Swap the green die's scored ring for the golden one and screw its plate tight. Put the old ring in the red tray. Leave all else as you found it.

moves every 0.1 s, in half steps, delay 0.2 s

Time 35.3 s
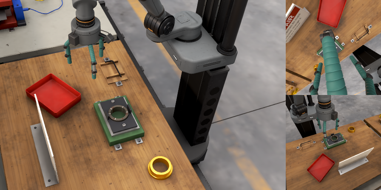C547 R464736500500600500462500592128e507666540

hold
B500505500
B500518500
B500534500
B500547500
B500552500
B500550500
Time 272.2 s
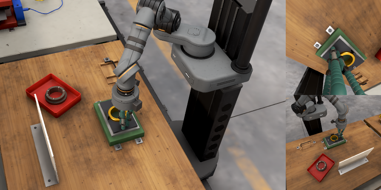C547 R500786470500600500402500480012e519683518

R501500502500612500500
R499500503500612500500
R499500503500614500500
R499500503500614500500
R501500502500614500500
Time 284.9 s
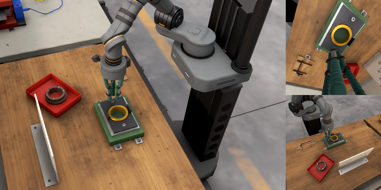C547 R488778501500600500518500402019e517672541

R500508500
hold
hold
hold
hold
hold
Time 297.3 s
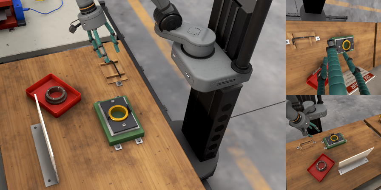C547 R479749532536590475577457453075e507666564

R477500517499538498500e505490502
R480500518499540498500e507490501
R482502519501542497500e513492499
R485502520501542497500e514492496
R489500518501542497500e517492494
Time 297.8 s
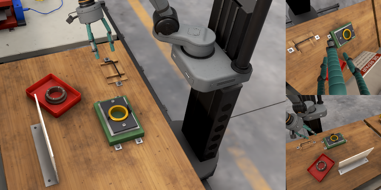C547 R473748536528589465557455431075e508664565

R489500518499544498500e520492491
R493502519498544496500e521492488
R498502519498544496500e523492487
R498502519500544496500e526492486
R502502519500546496500e528492485
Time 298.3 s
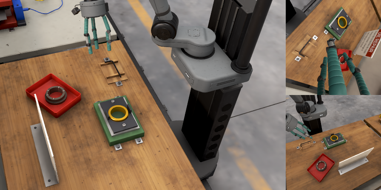C547 R470749541514588455524453415075e513662564

R506502517498544496500e529494482
R508502518498544496500e530494480
R510502517500544496500e531494477
R512502517498542496500e531494477
R515502518498540496500e531496477
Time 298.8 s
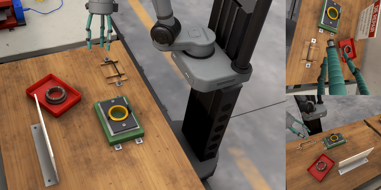C547 R471749547495587451482451415075e522659558

R516504517498540496500e530496475
R518504516498538496500e529496476
R520504515498536496500e529496476
R522502514498534496500e527498477
R521502512498534496500e526498475
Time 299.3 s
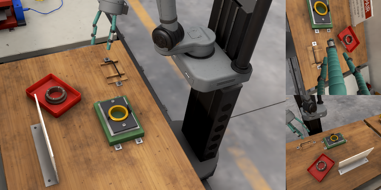C547 R475750551479586454450450429075e530658552

R520504511498532496500e523498478
R520504511497528497500e521498479
R518502511497526497500
R519502509498524496500
R517502508499520498500
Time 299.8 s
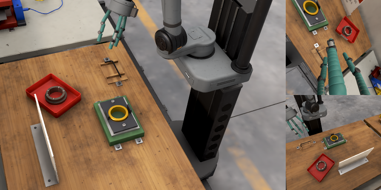C547 R480751555468585459431449449075e537658546

R517504508499518498500
R514504507499516498500
R511502504499512498500
R508500503499510498500
R506500504499506498500
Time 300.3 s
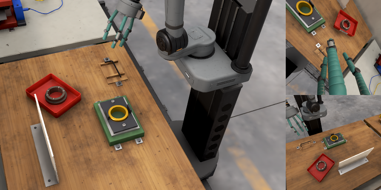C547 R485752557462585464422450463075e541657542

R505500502499504498500
hold
R500500500500500500500
hold
hold
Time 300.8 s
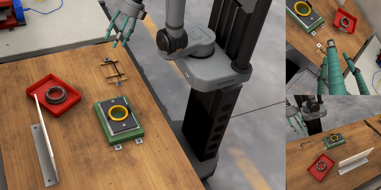C547 R486752557461585465420450466075e541657542

R502514505
R508532512
R514556522
R518574529e474518563
R520588535e473528576
R521590532e476538579
